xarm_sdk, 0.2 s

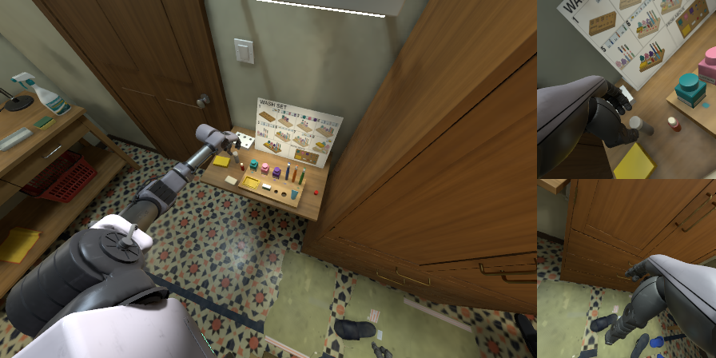R 270 -330 83, 0 0 -100, 100 0 0, 96, tips 15 -12 123, 26 105 124, 5 106 125, -16 106 122, -40 102 103. L 507 610 108, 0 0 -100, -98 -19 0, 36, tips 15 -22 124, 23 -72 126, 5 -73 126, -11 -40 66, -27 -38 59. Base. Head 45 60. Camera 207 47 856, 35 36 -87, 71 -70 0
right.set_servo_cartesian([269.8, -329.9, 83.4, 180.0, -0.1, 90.0])
right.set_gripper_position(850)
right.move_thumb(15.0, -12.1, 123.1)
right.move_index(25.9, 105.5, 124.4)
right.move_middle(5.0, 106.4, 125.3)
right.move_ring(-16.1, 106.2, 121.7)
right.move_little(-39.7, 102.0, 103.2)
left.set_servo_cartesian([507.2, 609.8, 107.8, 179.9, 0.0, -79.2])
left.set_gripper_position(316)
left.move_thumb(15.0, -21.6, 124.5)
left.move_index(22.7, -71.8, 125.5)
left.move_middle(5.0, -72.8, 125.8)
left.move_ring(-11.3, -40.1, 65.8)
left.move_little(-27.1, -38.0, 59.0)
base.move(0.0, 0.0, 0.0)
head.move(45.3, 59.9)

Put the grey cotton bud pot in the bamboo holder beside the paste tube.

right.move_thumb(15.0, -12.0, 123.1)
right.move_index(25.9, 105.4, 124.4)
right.move_ring(-16.1, 106.2, 121.8)
left.set_servo_cartesian([507.9, 609.1, 95.8, 179.9, 0.0, -79.2])
left.set_gripper_position(320)
left.move_thumb(15.3, -21.8, 124.5)
left.move_index(22.3, -72.1, 125.8)
left.move_middle(5.0, -72.3, 125.8)
left.move_ring(-11.6, -40.8, 65.1)
left.move_little(-27.3, -37.9, 58.4)
